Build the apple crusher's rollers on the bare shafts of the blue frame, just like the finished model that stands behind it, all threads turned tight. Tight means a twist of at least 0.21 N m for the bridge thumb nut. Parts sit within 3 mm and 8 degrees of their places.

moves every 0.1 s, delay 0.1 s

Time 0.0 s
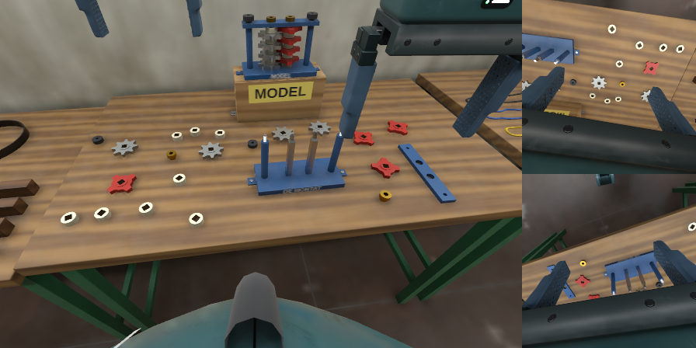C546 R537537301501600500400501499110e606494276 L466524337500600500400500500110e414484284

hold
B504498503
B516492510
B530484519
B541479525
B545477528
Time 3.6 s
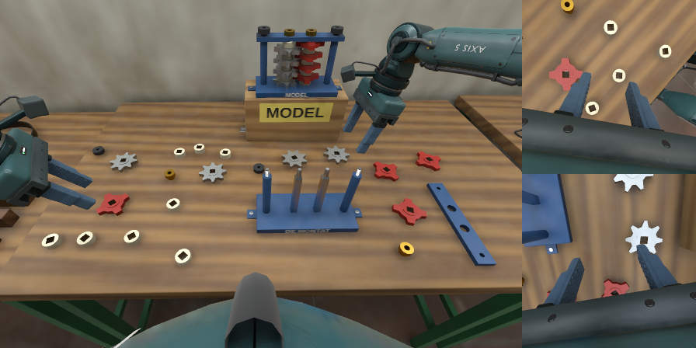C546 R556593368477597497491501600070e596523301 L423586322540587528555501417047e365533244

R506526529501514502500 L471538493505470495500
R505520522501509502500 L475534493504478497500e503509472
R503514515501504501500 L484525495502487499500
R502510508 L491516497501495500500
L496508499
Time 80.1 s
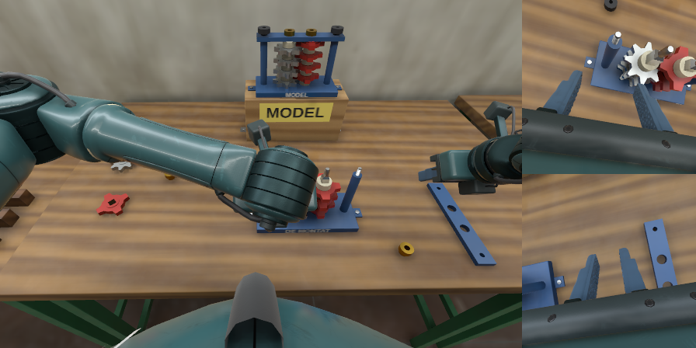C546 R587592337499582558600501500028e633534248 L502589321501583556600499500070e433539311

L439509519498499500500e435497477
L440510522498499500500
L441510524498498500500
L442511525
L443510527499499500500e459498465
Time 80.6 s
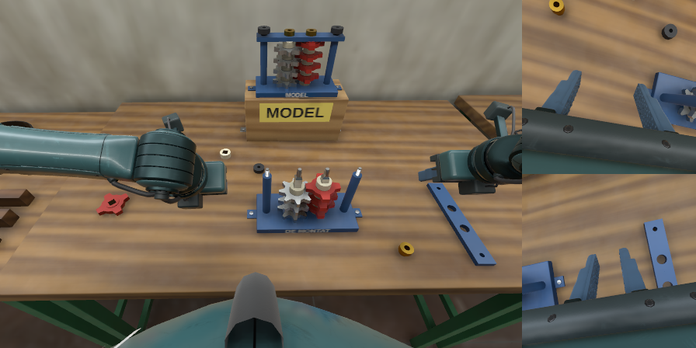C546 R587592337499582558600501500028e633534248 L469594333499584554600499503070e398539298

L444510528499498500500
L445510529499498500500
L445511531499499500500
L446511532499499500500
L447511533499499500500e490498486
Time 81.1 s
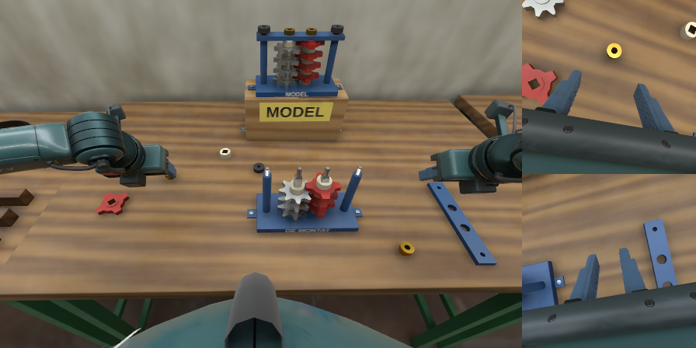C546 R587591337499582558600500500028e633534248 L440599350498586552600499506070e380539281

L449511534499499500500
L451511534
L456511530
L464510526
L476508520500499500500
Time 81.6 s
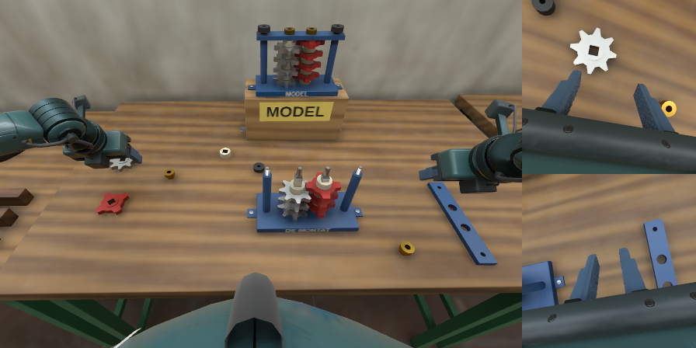C546 R587591337499582558600500500028e633534248 L414605368498586551600499507070e377539277

L486507512
L492505506500500501500
hold
hold
L501500500
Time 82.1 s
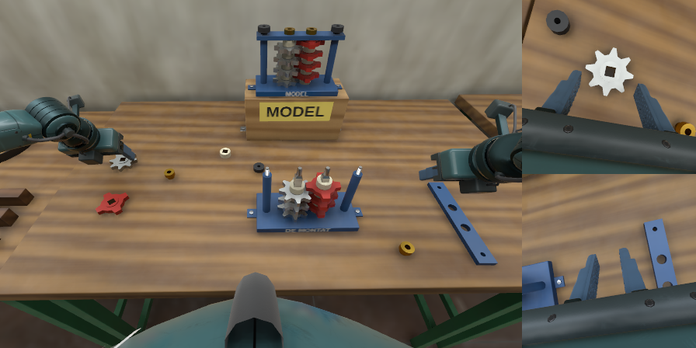C546 R587591337499582558600500500028e633534248 L408608373497586550600499507070e378541279

hold
L500501500
L500503500
L500506500
L500510500
L500512500
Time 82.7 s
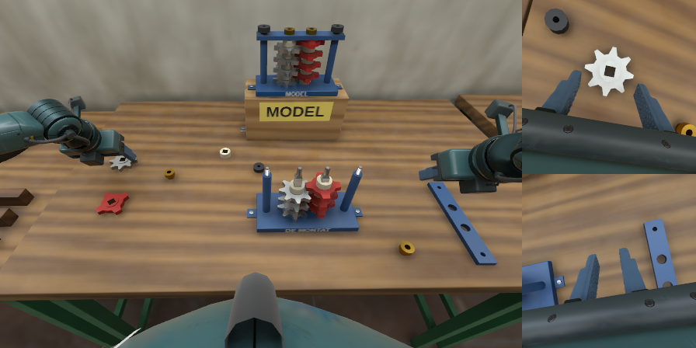C546 R587591337499582558600500500028e633534248 L408609373497586551600499507070e379541279

L500513500
L500511500
L500508500
hold
L500501500
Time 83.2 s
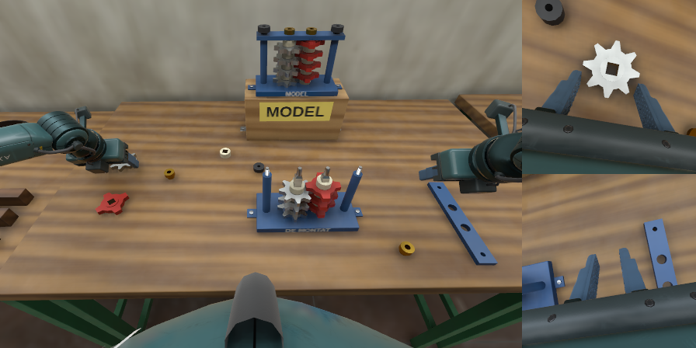C546 R587591337499582558600500500028e633534248 L408615373497586550600499507070e379544280

L500500500500500500460
L500500500500500500460
L500500500500500500460
L500500500500500500460
L500500500500500500490
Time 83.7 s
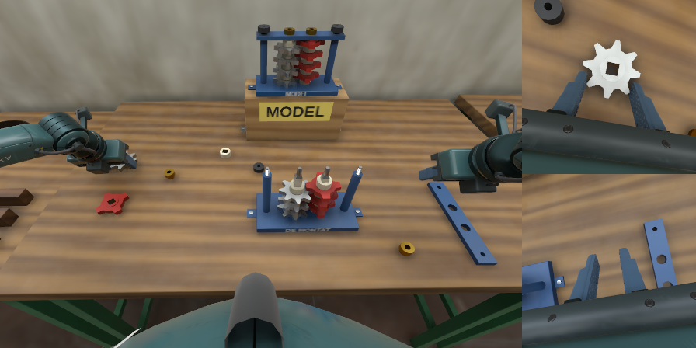C546 R587591337499582558600500500028e633534248 L408615373497586550600500507054e379544280

L500500500500500500490
L500500500500500500490
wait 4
L501495499
L505488498
L514480496e499489500
L524476491
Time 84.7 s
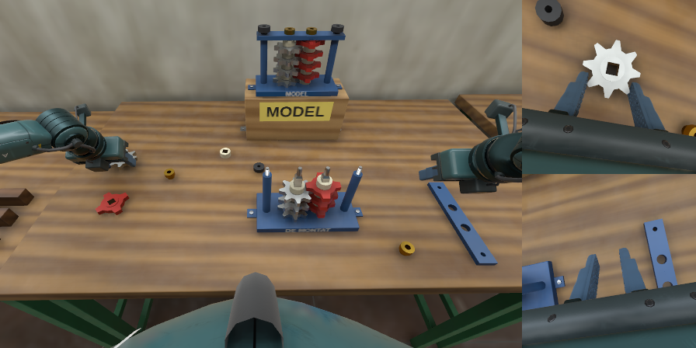C546 R587591337500582558600500500028e633534248 L410612372497586550600499507053e379543280

L535472487
L544469483
L551468482500501499500
L554470481
L555472480499502500500e515487518
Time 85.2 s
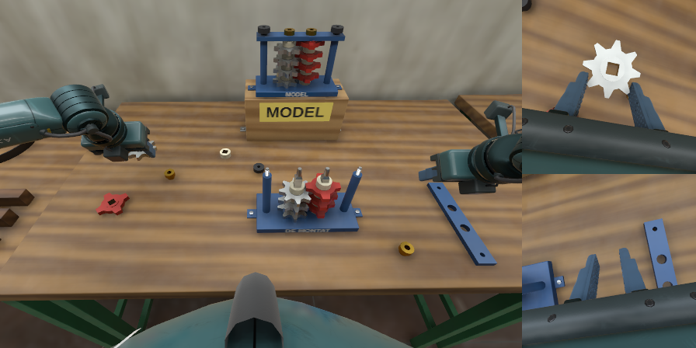C546 R587592337499582557600500500028e633534248 L431596363497586551600499507053e380538282

L555473480e518487521
L556475480500502500500e522488523
L557477479e527487525
L557478479500501500500e531487526
L558479479500502500500e536486526
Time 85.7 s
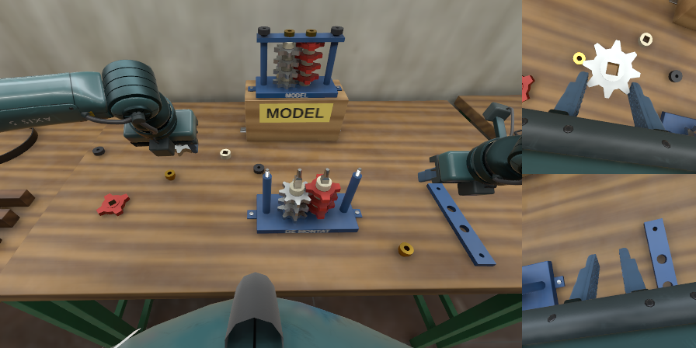C546 R587592337500582557600500500028e633534248 L461583351499586551600499504053e391532293

L559481478
L558483478500502500500
L558485479
L559488478
L559492478500501499500
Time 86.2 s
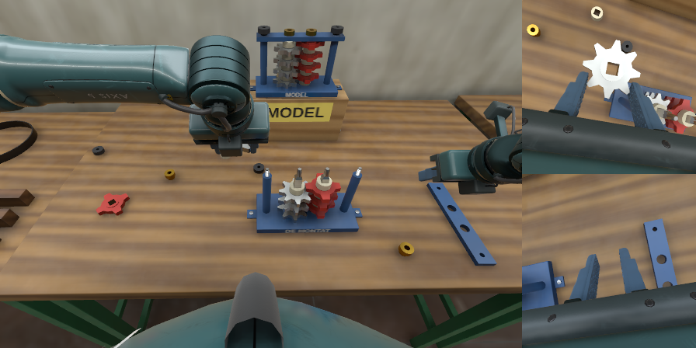C546 R587592337500582558600500500028e633534248 L493574339500586550600500501053e415525306

L556497479e554494510
L548502482500501500500e546497506
L537507486500501500500e536502503
L522510492e522504501
L511509496
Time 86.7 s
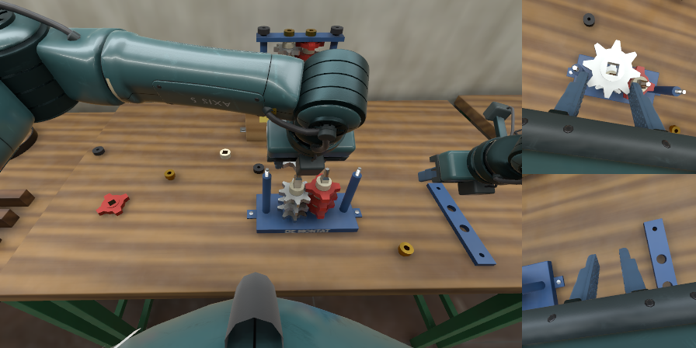C546 R587592337499582557600500500028e633534248 L518575329501587550600499500053e443524311

L504506498
hold
hold
hold
L499505500500501500500
L499511500
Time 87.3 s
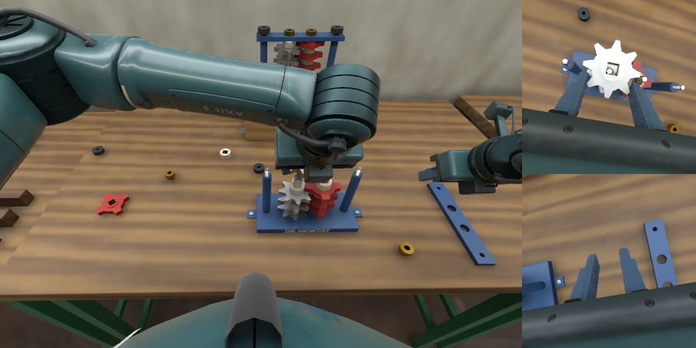C546 R587592337499582558600500500028e633534248 L520577328501587550600499500053e444524311

L499514500
L500514500
L500515500
L500515500
L500515500
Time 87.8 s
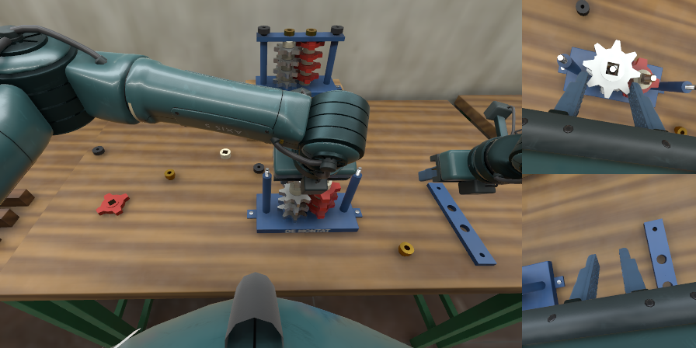C546 R587592337499582558600500500028e633534248 L519584328501587550600499499053e444528312

L500516500
L500513500
L500508500
L500504500
hold
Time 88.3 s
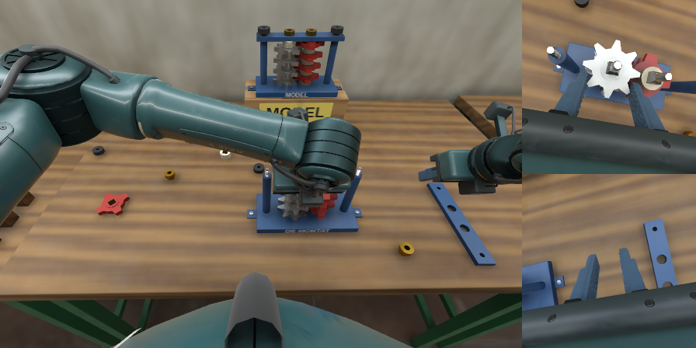C546 R587592337499582558600500500028e633534248 L519591328501587550600499499053e445532312

hold
L500500500500500500510
L500500500500500500508
hold
hold
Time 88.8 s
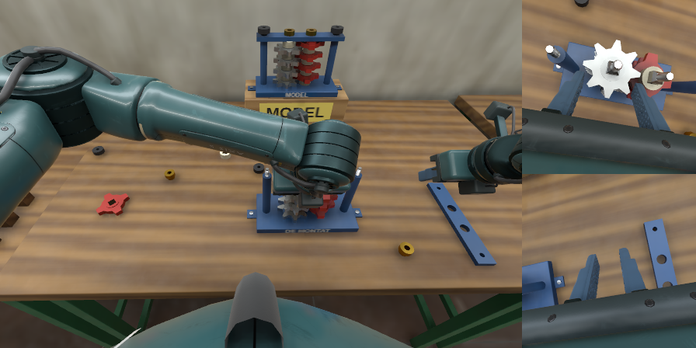C546 R587592337499582558600500500028e633534248 L519591328501587550600499499062e445532312

R497499501 L500499497
R493498503 L499497493
R485497506 L496494488
R475496511 L489492483499499500500
R464495516500499500500 L478493483498497500500
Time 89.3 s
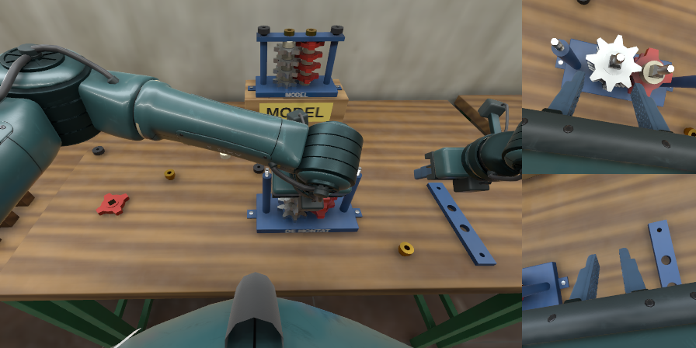C546 R584591339499582558600500500028e632533252 L519590325501587550600499499061e444531312

R453495520 L464496486497495500500
R446496522500498500519 L451500491495492500473
R442496524e467485555 L442504495493489500500e447500492
R442498524500498500500e461487552 L438507499491487499500e442502487
R442499524500497500500e457491548 L437509502490485498500e440505480
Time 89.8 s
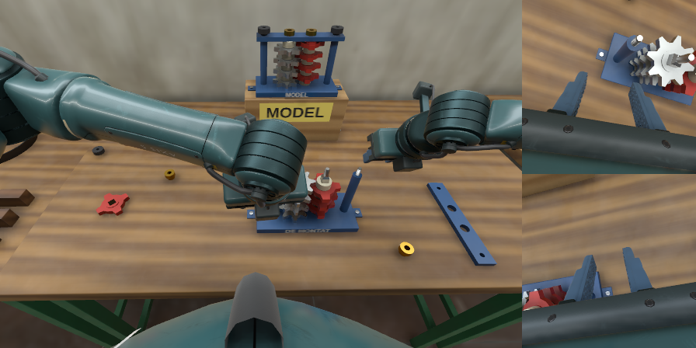C546 R559589350499582557600500502041e620525278 L497589319496590544599499511051e426531310

R442501524501496500500e454496543 L437511504490484498500
R442502523501496500500e452497538 L438511506490484498500
R442504523500497500500 L439512507490483496500
R443505523500497500500 L439513508490483496500
R443508523500497500500 L440514510490484496500
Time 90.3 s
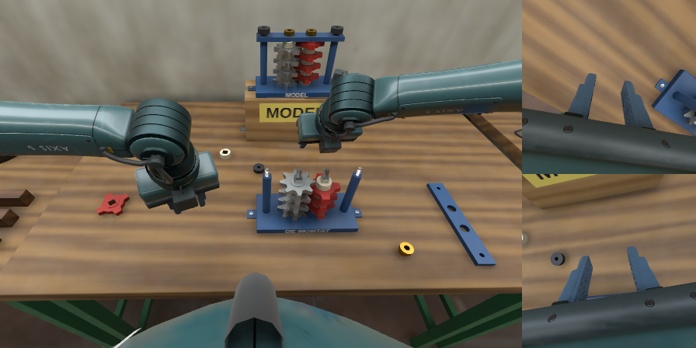C546 R528590363496582557600499508047e594523301 L464594322491597524592499539034e395534296

R444509524501496501500 L442514512492485495500
R444511524501496501500e446513516 L444516513493486495500
R445514523500497500500e444514511 L446517514494488496500
R447517522e443519506 L452518514496491497500
R450520522501498500500e442524502 L462517513497494498500
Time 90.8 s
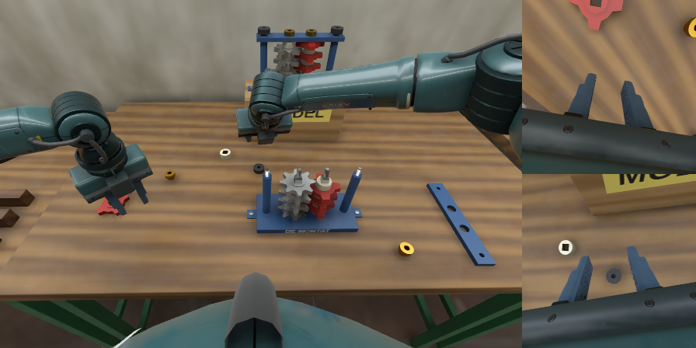C546 R497596376493582557599499514047e565530312 L433603329496600507578499563034e378539278

R457521519501498500500 L474514511498496499500
R468521515 L485511507
R480519510501499500500 L494508503
R490515506 L498503501
R497510504
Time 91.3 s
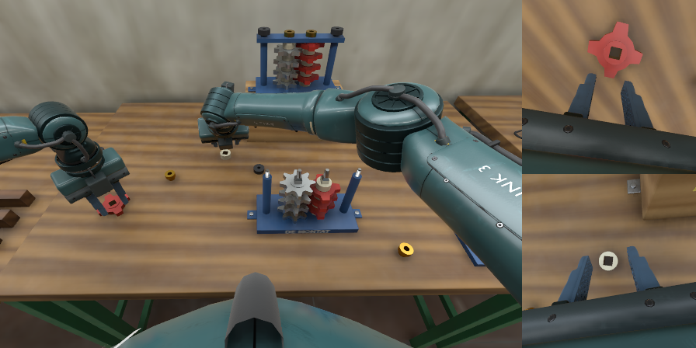C546 R476607385491582557599499516047e539543310 L420610335498600503573499568034e376541274

hold
L500500500
hold
hold
hold
R500502500
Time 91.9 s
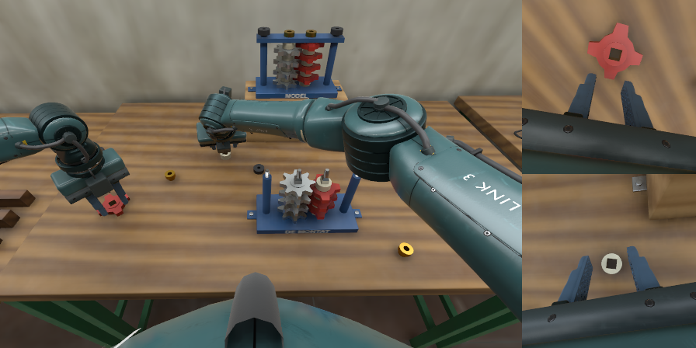C546 R475609386491582557599499517047e536545310 L420610335497600504574500568034e375541275

R500504500
R500508500500499500500
R500511500
R500513500
R500512500
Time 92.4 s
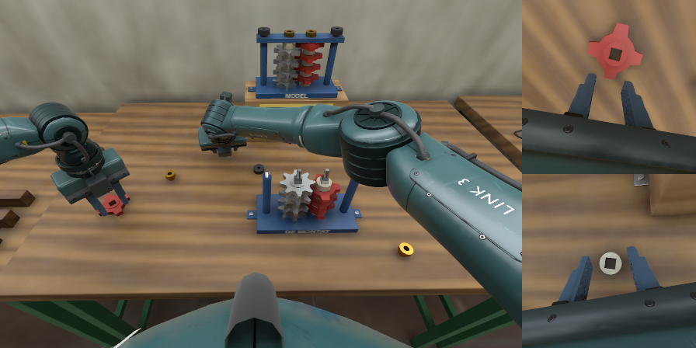C546 R475613386491582557598499517047e536547309 L420610335497600504574500568034e375541275

R501509500
R500506501
R500503501
R500501500500500500460
R500500499500500500460
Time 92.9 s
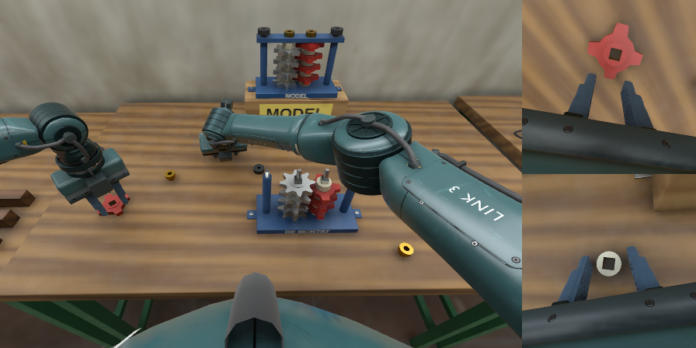C546 R475617387491581557598499517046e534549309 L420610335497600504574500568034e375541275

R500500500500500500460
R500500500500500500467
hold
hold
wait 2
R501494500
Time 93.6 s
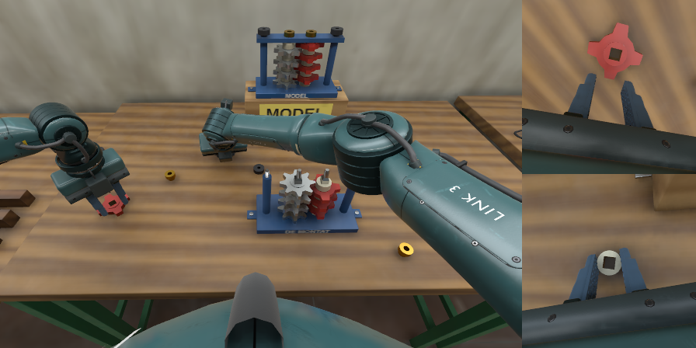C546 R475617386491581557598499517029e534549309 L420610335497600504574500568034e375541275

R504487499
R512478495500499500500
R520471489
R529466480499498500500
R535464472499497500500
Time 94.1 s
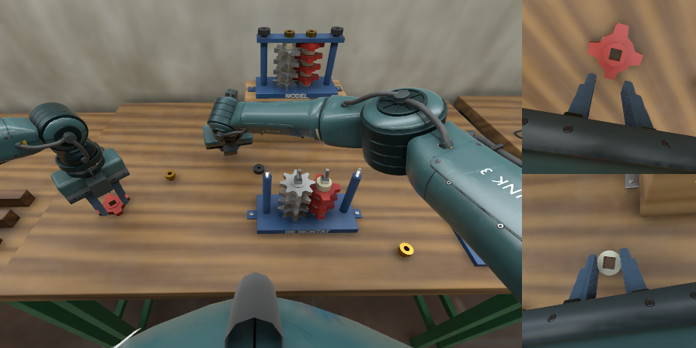C546 R480608384490581557598499518029e544542312 L420610335497600504574500568034e375541274

R539464465499496500500
R540465460499496500500e557467492
R539468456499495500500e555468486
R537471453499495500500
R536473451499496499500
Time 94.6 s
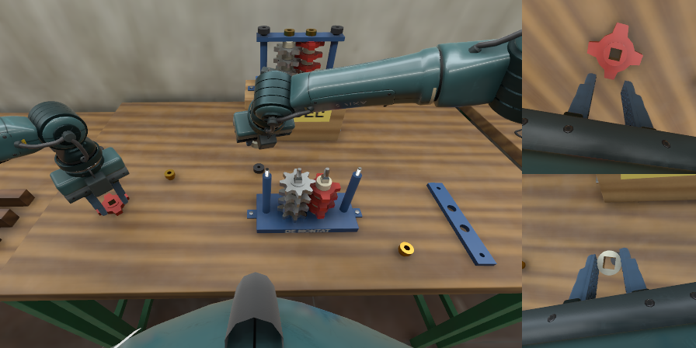C546 R502588361485582556596500527029e581521307 L420610335497600504574499568034e375541274

R533476450499496499500
R528481454e537486477
R522488461500498500500e528489480
R515494473
R509499484
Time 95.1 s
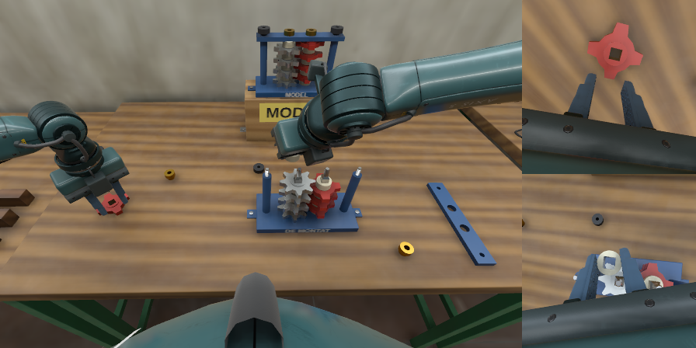C546 R516577339482581555595500532029e597515297 L420610335497600504574500568034e375541275

R504501492
hold
hold
hold
R500505500 L501502500
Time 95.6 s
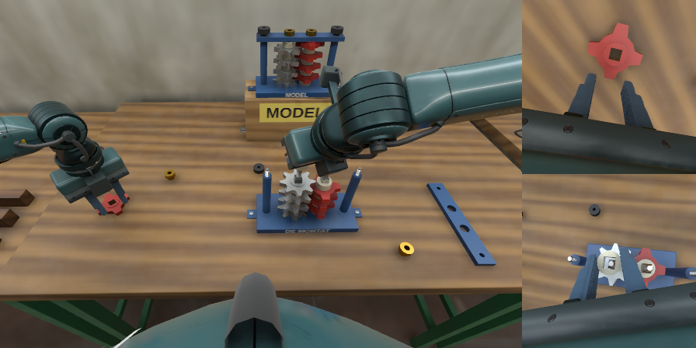C546 R518577334482582555595500532029e600515295 L420610335497600504574500568034e375541274

R500511500 L501504500
R500514500 L500508500
R500514500 L500511500
R500515500 L500513499
R500515500 L500513499
